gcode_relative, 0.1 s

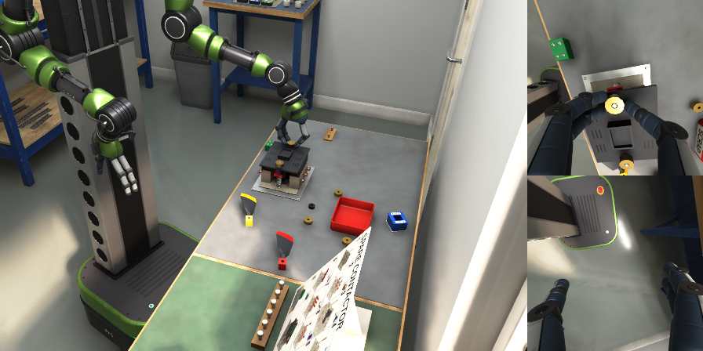R 175 -201 889, 4 -1 -100, 100 -5 4, 126, tips 0 -75 146, 12 74 147, -12 74 147. L 432 319 862, -5 0 -100, 100 4 -5, 24, tips 0 21 145, 12 -19 146, -12 -21 146. Base. Camera 1186 -874 1732, -48 66 -58, 80 60 2

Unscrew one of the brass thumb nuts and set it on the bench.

T2 G91 G1 X0.0 Y0.0 Z0.0 A0.0 B0.0 C0.0 S29.2
T2 M100 (index) 0.0 -1.0 0.0
